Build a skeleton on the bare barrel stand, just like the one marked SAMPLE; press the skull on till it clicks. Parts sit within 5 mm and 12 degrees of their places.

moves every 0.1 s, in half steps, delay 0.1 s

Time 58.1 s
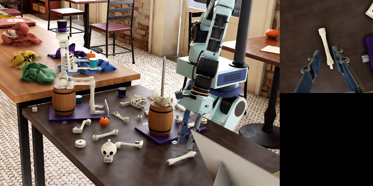C521 R550670566479597485441500581034e587543637

R497520496505500503500
R496538491511500505500
R496550491512500506500
R491544495508500506500
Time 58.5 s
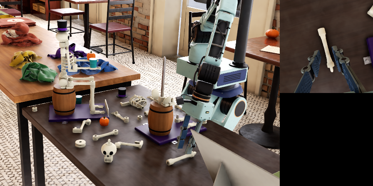C521 R549675564477597490441494581034e589547634

R490536497
R495524497
R498512499
hold
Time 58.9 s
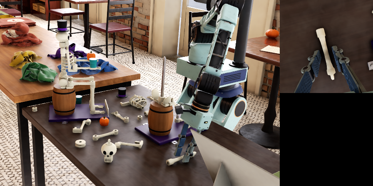C521 R548682564474596492442491581034e590554629

hold
R500500500500500500480
hold
hold
hold
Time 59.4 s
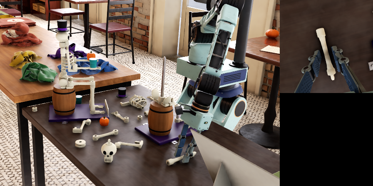C521 R548682564474596492442491581028e590555629

hold
hold
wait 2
R499480502501498498500
R502458505504496497500
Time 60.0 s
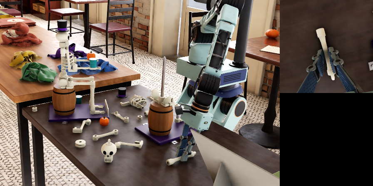C521 R548682564474596492442491581015e590555629

R507444522511486488500
R513442540518476478500
R511446557529466470500
R516456569537458467500
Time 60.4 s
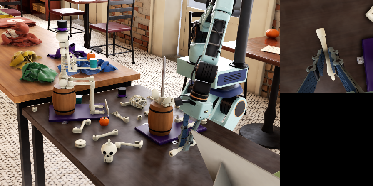C521 R549672568483599497433491574015e583546634

R516468569541456467500
R516474569545456469500
R515480566548456473500
R515480566548456477500
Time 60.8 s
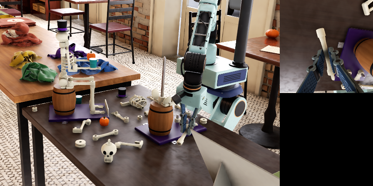C521 R552664583502597524412491546015e571545636

R515482564549456483500
R512482565552456486500
R512484565554456492500
R514482565554454496500
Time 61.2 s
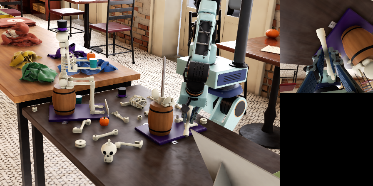C521 R555659597501582557401493512015e570555630

R515482568554454501500
R513484572554456505500
R512488573552458509500e566532485
R514490574548460511500
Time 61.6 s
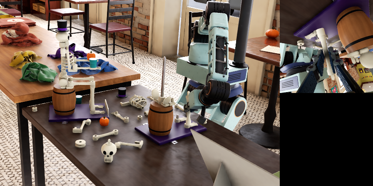C521 R558656611478555581403496477015e579564625

R514496570538466513500
R512504560529474510500
R508514542517484506500
R505520525507494504500
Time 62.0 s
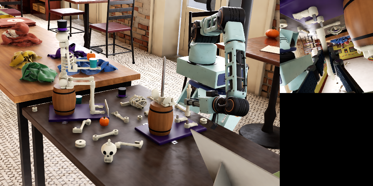C521 R561655626453528584412499452015e592568623

R503514511
R501506503500500500500
hold
hold
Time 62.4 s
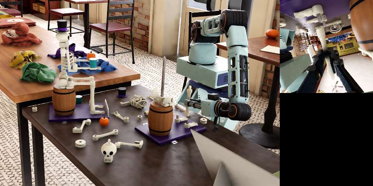C521 R561658630450524583414499449015e594570623

R503502486
R505504473
R505508478499502502500
R502510487
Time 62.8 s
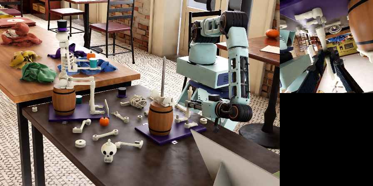C521 R562658627450524583414499449015e594572622

R501506494
hold
R500500500
hold
hold
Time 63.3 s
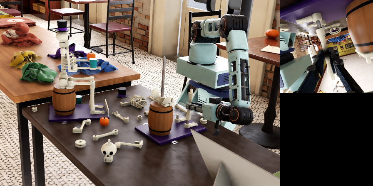C521 R562660625451524584414498450015e594574621

R500502500
R500506500
R500508500
R500508500
R500506500
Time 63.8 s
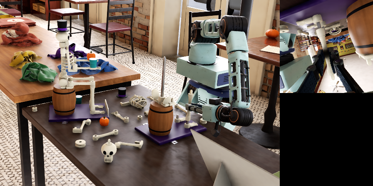C521 R562661625451524584414498450015e594575621

R500506500
R500508500
R500508500
R500508500
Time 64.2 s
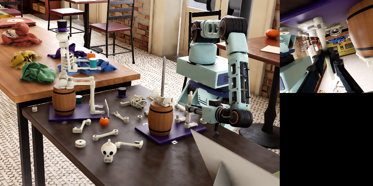C521 R562662625451524584414498450015e594576621

R500508500
R500510500
R500510500
R500508500
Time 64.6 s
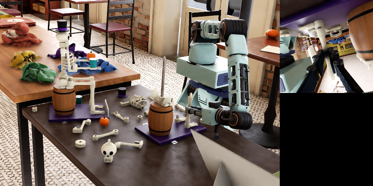C521 R562664625451524584414498450015e594578621

R500508500
hold
hold
R500500500
hold
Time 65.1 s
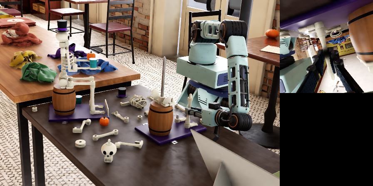C521 R562665625451524584414498450015e594579620

hold
hold
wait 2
R500500500500500500510
hold
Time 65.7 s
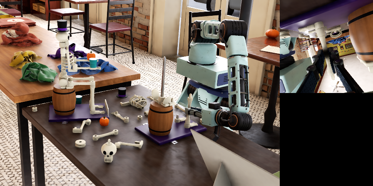C521 R562665625451524584414498450015e594579620

hold
hold
hold
hold
R509496482
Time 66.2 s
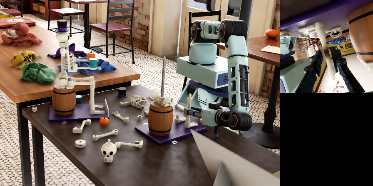C521 R562665625451524584414498450025e594579620

R519488463496502498505
R523480442486508493500
R517470428475516487505
R496458419461524480500
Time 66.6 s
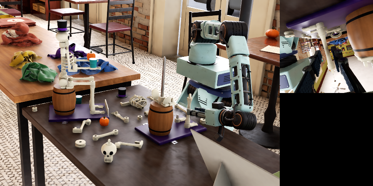C521 R566663618453529584412498452030e594579620

R477452423450528479500
R455452430445532481500
R441462445446534483500
R423472458446536488500
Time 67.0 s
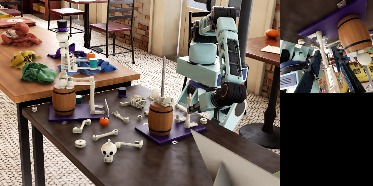C521 R561653601476561575404498471032e581565624

R410480470447540493500
R400490480452544498500
R390498491455548500500
R386506502462550503500
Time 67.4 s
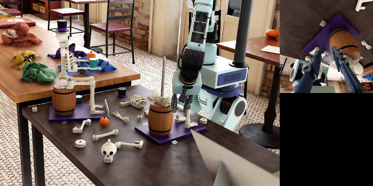C521 R543649594499587550400498502032e565548635

R386512511470550507500
R386518516476550508500
R384522519482550509500
R387526519485548508500
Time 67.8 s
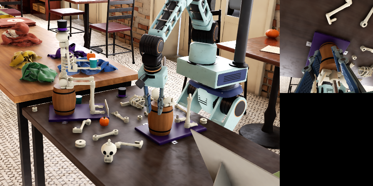C521 R518651596510596525408500539032e551543644

R387530523486546511500
R388534526484542514500
R395538525483538516500
R404544525486532515500
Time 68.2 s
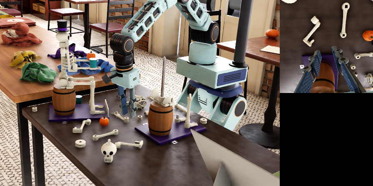C521 R493657600510599511427500568032e540546648

R419548522488524514500
R444546514492514512500
R469540509496506507500
R488522501498502504500
